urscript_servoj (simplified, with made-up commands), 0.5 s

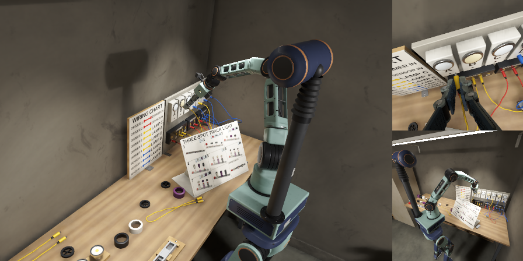R joints 51 34 37 90 3 33 -39, 667 -185 331, 57 14 -81, 23 -97 0, 11. Torso joints 424. Base. Camera -379 1001 1036, 55 -68 -48, -74 -67 10
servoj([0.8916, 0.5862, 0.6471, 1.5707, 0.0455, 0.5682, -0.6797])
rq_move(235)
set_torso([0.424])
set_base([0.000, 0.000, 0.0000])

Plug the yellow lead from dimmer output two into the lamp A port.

servoj([0.8462, 0.6353, 0.6195, 1.6350, 0.0277, 0.4489, -0.6683])
rq_move(245)
set_base([0.000, 0.000, -0.0001])
